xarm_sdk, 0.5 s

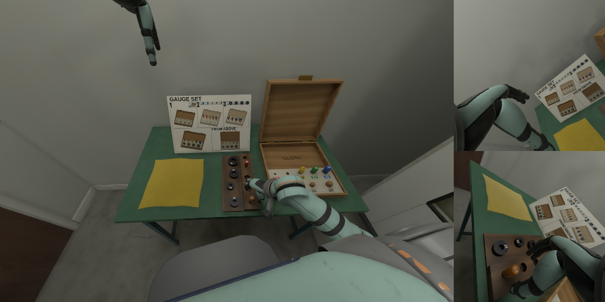R 293 -184 103, 0 -1 -100, 92 38 0, 55, tips 13 5 104, 18 73 105, 3 73 105. L 486 43 544, 0 0 -100, -100 0 0, 81, tips 13 10 103, 18 -89 104, 3 -90 105. Base. Head -14 49. Camera 75 -19 658, 63 -16 -76, -25 -97 0
right.set_servo_cartesian([292.6, -183.6, 102.9, -179.9, 0.3, 112.5])
right.set_gripper_position(579)
right.move_thumb(12.7, 5.5, 104.2)
right.move_index(17.7, 72.8, 105.5)
right.move_middle(2.9, 73.1, 105.5)
left.set_servo_cartesian([486.4, 42.6, 543.8, 179.9, 0.1, -90.0])
left.set_gripper_position(850)
left.move_thumb(12.7, 10.3, 103.3)
left.move_index(17.8, -89.0, 104.3)
left.move_middle(3.4, -89.5, 105.3)
base.move(0.0, 0.0, 0.0)
head.move(-14.2, 48.7)

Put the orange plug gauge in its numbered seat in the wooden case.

right.set_servo_cartesian([291.4, -180.6, 102.5, -179.9, 0.0, 112.6])
right.move_thumb(12.8, 4.7, 104.2)
right.move_index(17.6, 72.6, 105.3)
right.move_middle(3.0, 73.3, 105.5)
left.set_servo_cartesian([486.3, 41.7, 543.8, 179.9, 0.1, -90.0])
